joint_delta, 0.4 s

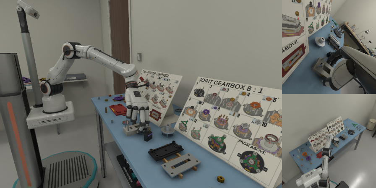R joints 50 39 74 -56 59 44, 455 -626 25, -17 0 -99, -2 -100 0, 52, tips 22 30 176, 34 103 178, 9 104 177, -14 58 83, -30 58 75. Torso joints 417. Base. Camera 160 -1260 387, 43 86 -26, 89 -45 -1

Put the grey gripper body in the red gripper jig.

R498462505517516447485t501520496i499490498m499490498r499502497l500501497
